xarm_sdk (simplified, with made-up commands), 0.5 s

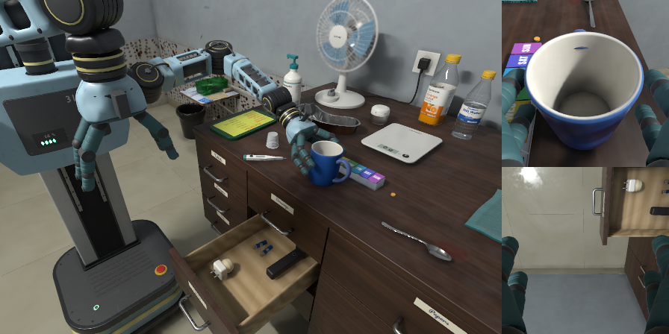R 504 36 977, 0 0 -100, 0 100 0, 112, tips 19 -66 131, 19 66 131, -19 66 131, -19 -66 131. L 551 490 818, 89 -6 -45, -7 -100 0, 98, tips 19 57 131, 19 -57 131, -19 -57 131, -19 57 131. Camera 921 -56 1222, -64 53 -56, 63 77 0
right.set_servo_cartesian([504.5, 36.3, 977.1, -179.9, -0.1, -180.0])
right.set_gripper_position(850)
right.move_thumb(18.6, -65.8, 131.2)
right.move_index(18.6, 65.7, 131.2)
right.move_middle(-18.6, 65.7, 131.2)
right.move_ring(-18.6, -65.7, 131.2)
left.set_servo_cartesian([551.2, 489.6, 817.8, 179.9, -63.0, -3.9])
left.set_gripper_position(747)
left.move_thumb(18.6, 57.3, 131.1)
left.move_index(18.6, -57.0, 131.1)
left.move_middle(-18.6, -57.0, 131.3)
left.move_ring(-18.6, 56.9, 131.4)

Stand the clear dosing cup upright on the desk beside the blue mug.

right.set_servo_cartesian([504.4, 36.3, 977.3, -179.9, -0.1, -180.0])
left.set_servo_cartesian([514.0, 490.0, 881.8, 179.9, -61.8, -3.8])
left.set_gripper_position(683)
left.move_thumb(18.6, 51.3, 131.1)
left.move_index(18.6, -51.0, 131.1)
left.move_middle(-18.6, -52.0, 131.3)
left.move_ring(-18.6, 51.9, 131.4)
